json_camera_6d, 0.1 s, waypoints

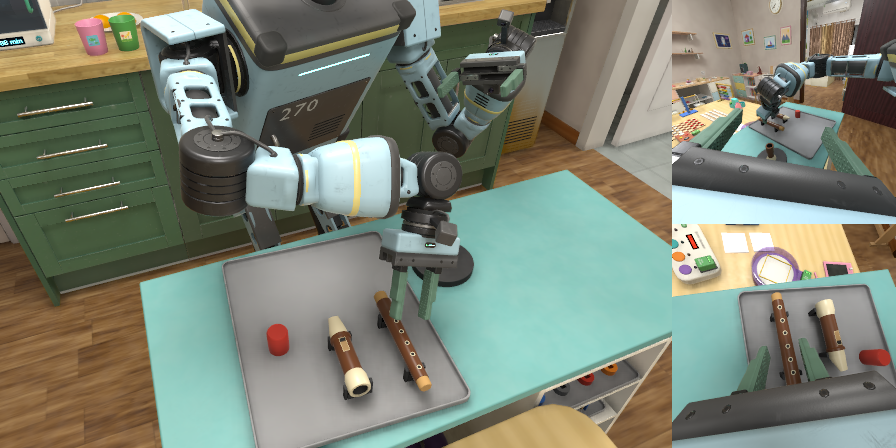R 114 132 761, -13 99 10, -90 -7 -43, 41. L 250 -245 911, -56 58 -59, -78 -14 60, 110. Camera 669, 0 -77 -64
{"right": {"position": [0.114, 0.132, 0.761], "rotation": [0.414, 0.146, -0.898, -0.901, -0.074, -0.428], "gripper": 0.041}, "left": {"position": [0.250, -0.245, 0.911], "rotation": [-0.269, -0.799, -0.539, -0.783, -0.144, 0.605], "gripper": 0.110}}

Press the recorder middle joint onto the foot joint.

{"right": {"position": [0.107, 0.185, 0.767], "rotation": [0.418, 0.146, -0.897, -0.900, -0.065, -0.431], "gripper": 0.041}, "left": {"position": [0.250, -0.245, 0.911], "rotation": [-0.268, -0.799, -0.539, -0.783, -0.145, 0.605], "gripper": 0.110}}
